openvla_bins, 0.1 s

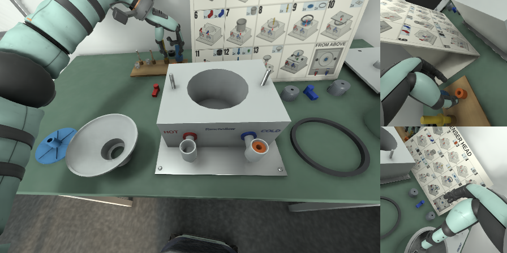R 354 -115 126, 7 56 83, -29 -78 55, 81, tips 13 -10 103, 18 89 104, 3 90 105. L -55 -233 428, 7 56 83, -98 18 -3, 20, tips 13 -16 105, 13 -62 106, 5 -36 62. Base. Camera 285, -7 -56 -83

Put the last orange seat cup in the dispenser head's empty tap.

128 128 128 128 128 128 255 128 128 128 128 128 128 128 128 128 128 130 132 128 128 128 66 128 128 128 128 128 128 128 128 128 128 128 128
